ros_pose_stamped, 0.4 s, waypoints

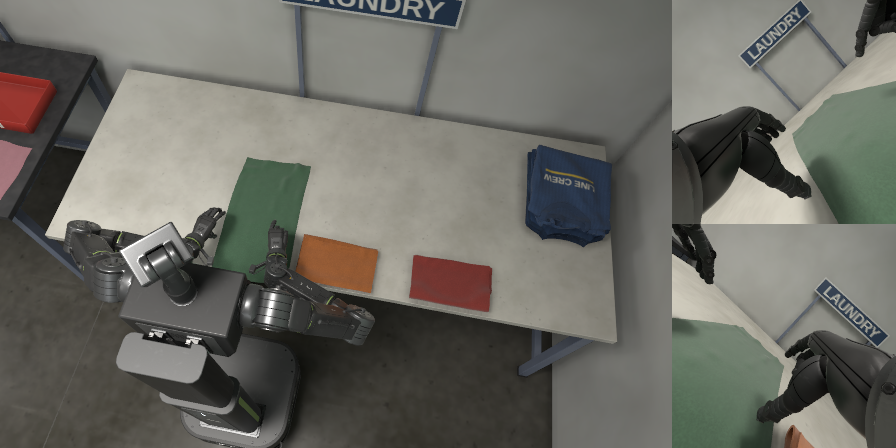R 426 -100 887, 56 12 -82, 80 17 58, 52, tips 13 -4 104, 13 83 105, 5 37 62, -8 34 55, -18 33 50. L 426 100 886, 56 -12 -82, -80 17 -57, 75, tips 13 5 105, 18 -83 105, 3 -83 105, -11 -83 103, -23 -81 89. Base. Camera -289 -410 2467, 45 6 -89, 18 -98 2
right_pose: {position: {x: 0.4256, y: -0.1001, z: 0.8870}, orientation: {x: 0.599, y: 0.741, z: 0.235, w: 0.190}}
right_gripper: {position: 0.0519}
right_thumb: {thumb_x: 0.0129, thumb_y: -0.0045, thumb_z: 0.1043}
right_index: {index_x: 0.0130, index_y: 0.0834, index_z: 0.1052}
right_middle: {middle_x: 0.0053, middle_y: 0.0367, middle_z: 0.0623}
right_ring: {ring_x: -0.0082, ring_y: 0.0338, ring_z: 0.0553}
right_little: {little_x: -0.0177, little_y: 0.0327, little_z: 0.0502}
left_pose: {position: {x: 0.4258, y: 0.1002, z: 0.8859}, orientation: {x: -0.600, y: 0.742, z: -0.234, w: 0.189}}
left_gripper: {position: 0.0749}
left_thumb: {thumb_x: 0.0126, thumb_y: 0.0046, thumb_z: 0.1046}
left_index: {index_x: 0.0180, index_y: -0.0830, index_z: 0.1054}
left_middle: {middle_x: 0.0029, middle_y: -0.0827, middle_z: 0.1053}
left_ring: {ring_x: -0.0107, ring_y: -0.0831, ring_z: 0.1026}
left_little: {little_x: -0.0228, little_y: -0.0815, little_z: 0.0891}
base: {forward: 0.0000, left: 0.0000, turn_left: 0.000}

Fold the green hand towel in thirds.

right_pose: {position: {x: 0.4254, y: -0.0998, z: 0.8871}, orientation: {x: 0.599, y: 0.741, z: 0.236, w: 0.191}}
right_gripper: {position: 0.0651}
right_thumb: {thumb_x: 0.0128, thumb_y: -0.0091, thumb_z: 0.1033}
right_index: {index_x: 0.0166, index_y: 0.0878, index_z: 0.1041}
right_middle: {middle_x: 0.0036, middle_y: 0.0590, middle_z: 0.0965}
right_ring: {ring_x: -0.0102, ring_y: 0.0453, ring_z: 0.0872}
right_little: {little_x: -0.0177, little_y: 0.0357, little_z: 0.0719}
left_pose: {position: {x: 0.4257, y: 0.1002, z: 0.8859}, orientation: {x: -0.600, y: 0.742, z: -0.234, w: 0.188}}
left_thumb: {thumb_x: 0.0127, thumb_y: 0.0037, thumb_z: 0.1046}
left_index: {index_x: 0.0180, index_y: -0.0825, index_z: 0.1054}
left_middle: {middle_x: 0.0029, middle_y: -0.0821, middle_z: 0.1053}
left_ring: {ring_x: -0.0106, ring_y: -0.0825, ring_z: 0.1026}
left_little: {little_x: -0.0239, little_y: -0.0831, little_z: 0.0877}
base: {forward: 0.0001, left: 0.0000, turn_left: 0.000}
